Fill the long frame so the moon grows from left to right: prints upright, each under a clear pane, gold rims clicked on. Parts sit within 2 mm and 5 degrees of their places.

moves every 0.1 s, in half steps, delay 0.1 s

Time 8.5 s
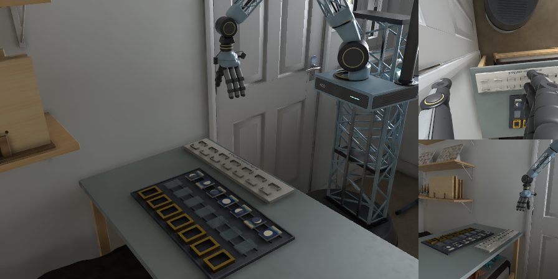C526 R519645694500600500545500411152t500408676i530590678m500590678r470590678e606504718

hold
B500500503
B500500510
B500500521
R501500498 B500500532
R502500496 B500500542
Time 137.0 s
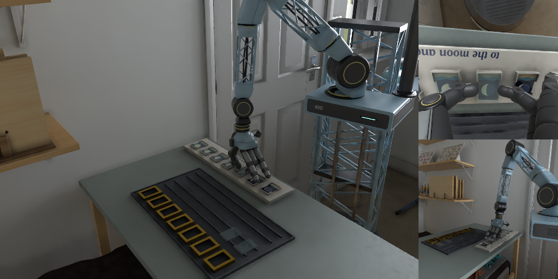C526 R532710613502600490558491419036t500470658i530618663m500529660r470616664e550528635

R499504497508500497500t500500499
R500502500504500500500
R500502500
hold
Rt500501500m500498500
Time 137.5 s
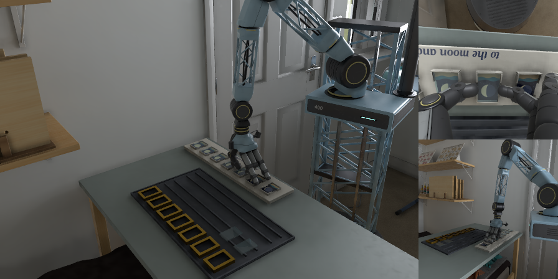C526 R531710613503600495558494419036t500469658i530618663m500529660r470615664e551528626

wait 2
Ri500501499m500499500
R500496500t500500499i500501500m500500499
R500490500t500499500m500501500
R499480497i500501499
R496468480t500498500m500502500r500501499
R492458458t500497500i500504497m500503500r500505496
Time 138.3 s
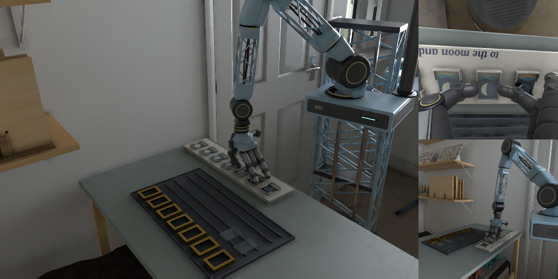C526 R531708612503600495558494419037t500469657i530618663m500529660r470615665e554525625

R486458424502500501500i500505496r500507494
R481462399i500505496r500507494
R477474381502500501500i500503497r500505496
R476484374502500501500
R474492373502502501500i500502498r500502499
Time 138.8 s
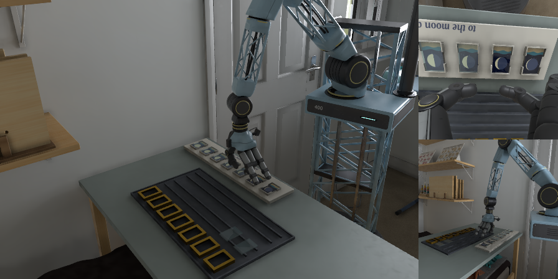C526 R527698588502600496558496419042t500466657i530622659m500532660r470623658e565522607

R475498371502502501500i500504496e526524408
R477500372
R477500370501500503500
R476500374501500503500
R474502373501500503500
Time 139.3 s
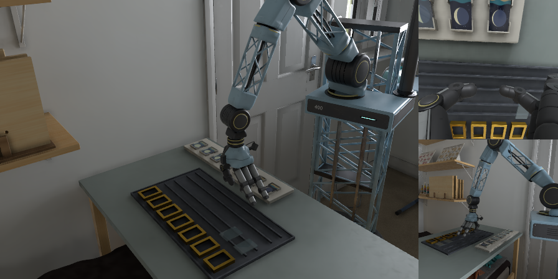C526 R521698554502600498557498418042t500466657i530622660m500532660r470625657e571530585

R474504373501500503500
R476508374501500503500e517552426
R480516387
R483522404501500503500
R486528435
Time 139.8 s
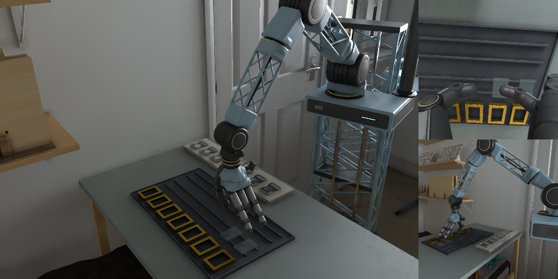C526 R515700523501600500557500418042t500466657i530622660m500532660r470625657e574544567

R491530460
R496526485
R499516497
R499506502
hold
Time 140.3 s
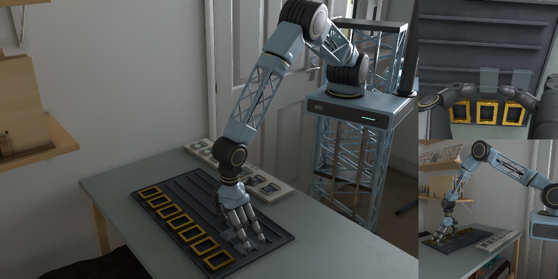C526 R514706515500600500557500418042t500466657i530622660m500532660r470625657e572550563

hold
hold
hold
R501516498
R501530498500502500500
R503532499
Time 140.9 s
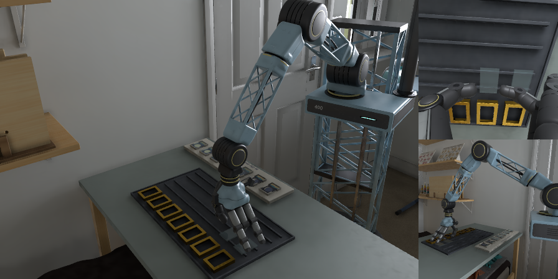C526 R514708515500600500557500418042t500466657i530622660m500532660r470625657e571552562

R502522501
R502512501
R500508500
hold
hold
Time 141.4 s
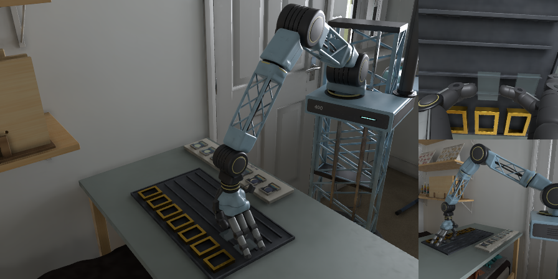C526 R514713515500600500556500417042t500466657i530622660m500532660r470625657e570554561

hold
Rt500504500i500503497m500497500
Rt500506500m500495500
hold
Rm500495500
Rt500499500i500503497m500498500
Ri500501499m500498499r500497502
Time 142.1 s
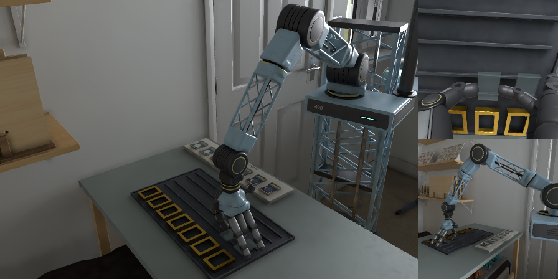C526 R514713515500600500556500417035t500470658i530621660m500529660r470625657e570554562

Rt500500499r500496503
Rt500502499i500500499m500498499r500495504
Ri500501499r500495504
R500498500i500501499r500495504
R500494500
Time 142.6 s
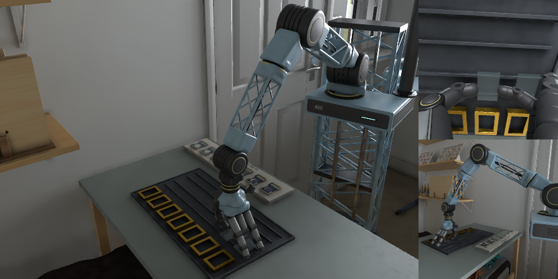C526 R514713515500600500556500417036t500469658i530616664m500528660r470618662e570554562

R500492500
R504478511
R511454528
R520436555497498501500
R531438587496498500500e514418561
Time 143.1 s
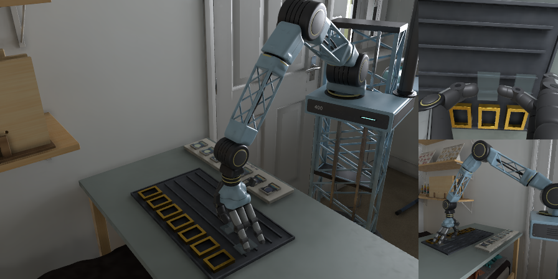C526 R516704521499600499557500417036t500469658i530616664m500528660r470616664e573545567

R538454608496500498500e510420570
R541470619496500498500e503428575
R544482622496498500500e494438580
R546492623496498500500e488448581
R545498625496500498500e483458583
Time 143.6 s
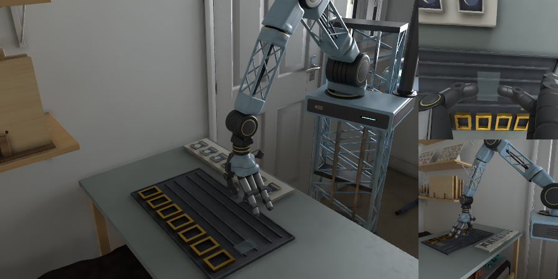C526 R527697551499600494558496418036t500469658i530616664m500528660r470616664e573526587

R544500622495500497500e479464588
R542500617
R540502609496498498500
R538506599496498498500
R535512596496500498500
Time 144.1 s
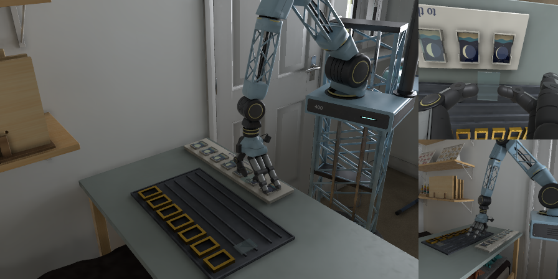C526 R537697578500600490558492419036t500469658i530616664m500528660r470616664e568520605

R531516587
R522522563498500499500
R514524538
R507524517
R502520505
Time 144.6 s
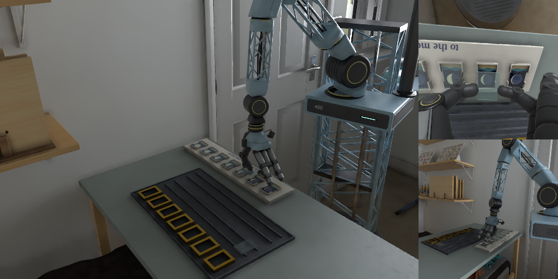C526 R543703596500599488558491419036t500469658i530616664m500528660r470616664e559521623

hold
R500502500
hold
hold
hold
R503516499
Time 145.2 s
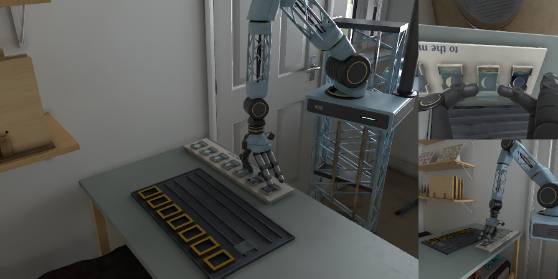C526 R543704596500599489558491419036t500469658i530616664m500528660r470616664e558522622

R504528497
R504528497
R501516498
R503506504
R502502505
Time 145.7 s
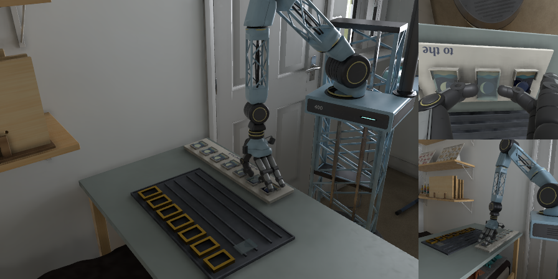C526 R543709595500599489558491419036t500469658i530616664m500528660r470616664e554527621

R502502505504500497500
R502504501510500494500
R499506497512500495500
R499504497508500497500
R500502500
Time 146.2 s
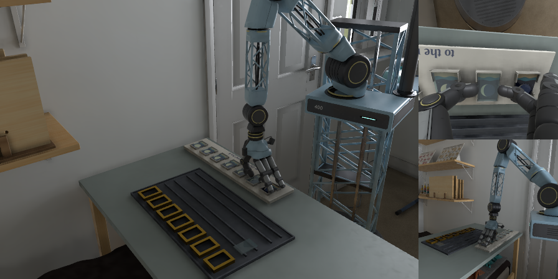C526 R544710596503600493558493419036t500469658i530616664m500528660r470616664e555527614

R500502500502500501500
hold
hold
hold
R500500500t500501500i500502499m500499500
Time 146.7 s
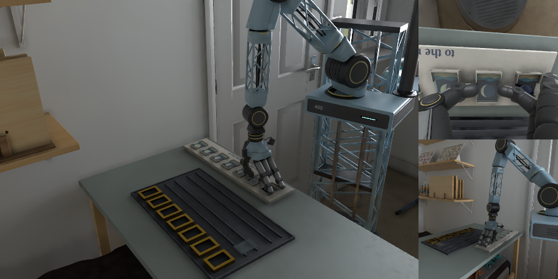C526 R544711596503600495558494419036t500469658i530616664m500529660r470616664e556528611

R500498500t500499500i500501500m500499500
R500490500m500501500
R499480497
R496466480t500497500i500501499m500503500r500502499e537474485
R492458458i500505496m500503500r500505496e549470469
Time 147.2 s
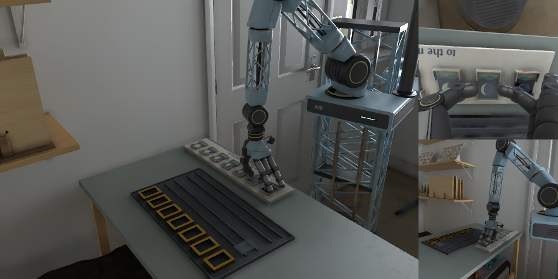C526 R543708595503600495558495419037t500469658i530616664m500529660r470616664e560524611

R484458425502500501500i500506495r500506495e553476453
R478464400i500505496r500505495
R477474381502500501500i500505495r500504496
R476482374502500501500
R474492373502500501500i500503497r500502499
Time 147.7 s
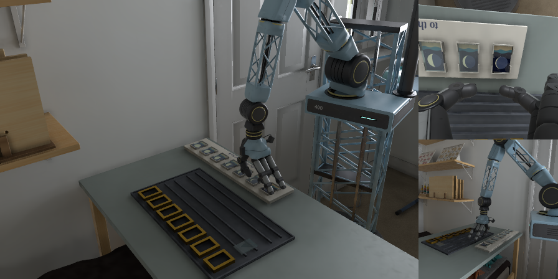C526 R539698572503600496558496418042t500466657i530621660m500532660r470623658e573522595

R474498373502502501500i500503497
R474502373501502503500i500503497e529536419
R474500373501500503500
R474500373501500503500i500503497
R474500373i500503497
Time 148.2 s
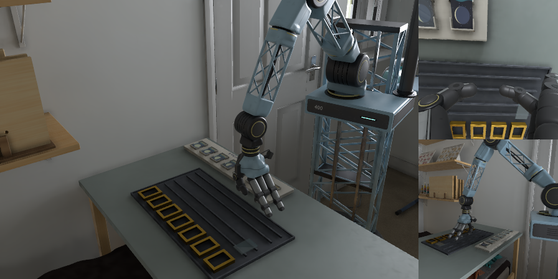C526 R532698538502600498557498418042t500466657i530618663m500532660r470625657e580532574

R474504373501500503500i500503497
R475508376i500503497
R477516388501500503500i500505496
R480522405e506560447
R486528435i500505496e503552459
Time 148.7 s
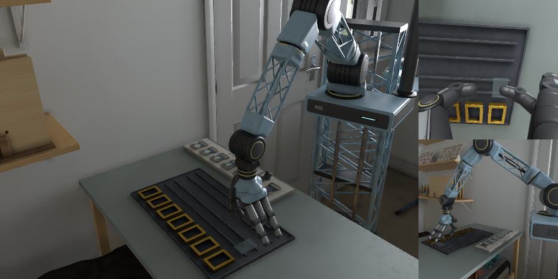C526 R526700507501600501557500418042t500466657i530617664m500532660r470625657e582547559

R493532461i500505496e495540473
R495526484i500504496
R497518496
Ri500504496
R501502503i500503497
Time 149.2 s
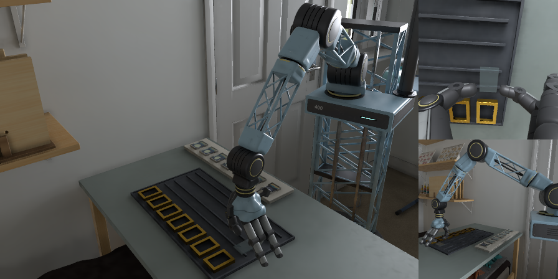C526 R525706499500600500557500418042t500466657i530621660m500532660r470625657e581553555

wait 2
Ri500503497
hold
Ri500503497
Ri500503497
R500502500i500503497
R500514500i500506494
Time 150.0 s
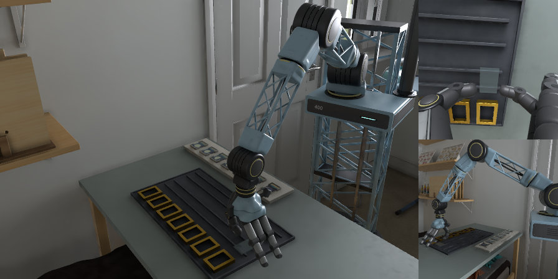C526 R525706499500600500557500418042t500466657i530618663m500532660r470625657e581553555

R503526499500502500500
R502528501
R502524501
R500514500
R500508500
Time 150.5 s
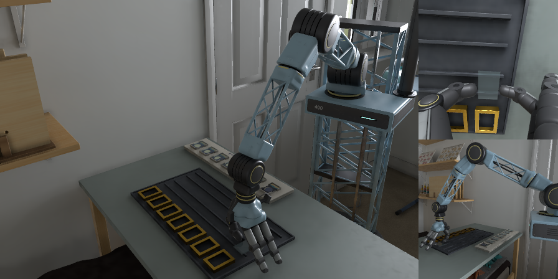C526 R525712499500600500556500417042t500466657i530619662m500532660r470625657e580557553

hold
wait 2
Rt500504500m500496500
Rt500506500m500495500
Rm500495500
Rt500504500m500495500
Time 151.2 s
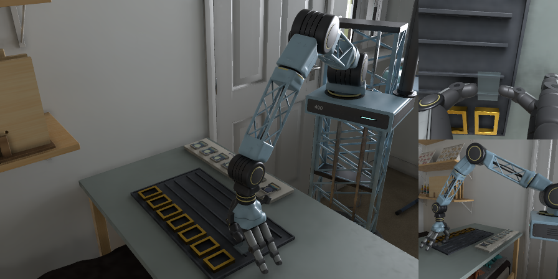C526 R525713499500600500556500417036t500469658i530619662m500529660r470625657e579557553

Rt500500499i500505495m500498499r500499501
Ri500503497r500497502
Ri500502498r500497503
Ri500502498r500497502
R500498500r500495504
R500496500
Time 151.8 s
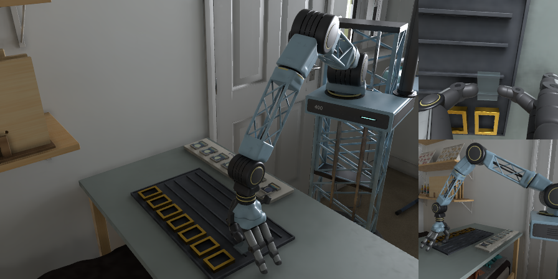C526 R525713499500600500556500417036t500469657i530616665m500528660r470620661e579557553

R500494500
R500492500t500501500i500504497m500498500r500497502
R504478511
R509454527
R520438555497498501500
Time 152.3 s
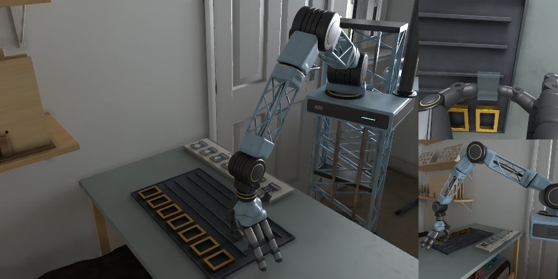C526 R526709500500600500556500417036t500469658i530618663m500528660r470615664e580555554

R531440585496498500500
R540454607e512412566
R547470617496500498500e509422567
R547484622496500498500e499434569
R546492623496498498500e490444573
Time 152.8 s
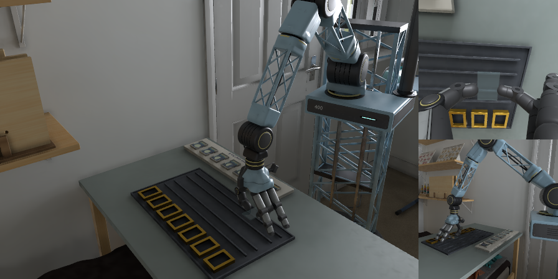C526 R536697528499600495557496418036t500469658i530619662m500528660r470615664e583531573

R546498623496498498500e483452574
R548500622496500498500e480458577
R547502617496500500500e474464579
R542502613496498500500e472472578
R540506605496498498500e468480573
